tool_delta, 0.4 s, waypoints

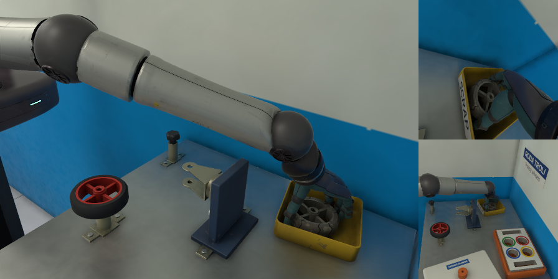R 226 434 495, 0 100 0, 90 0 43, 96, tips 14 -14 122, 21 104 125, 4 102 126, -13 98 122, -28 98 106. Base. Camera 1286, 2 48 88, 100 -5 0

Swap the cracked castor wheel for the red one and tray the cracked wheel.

R500501480t500501500i500499500m500501500r500501500l500501500 B500500500
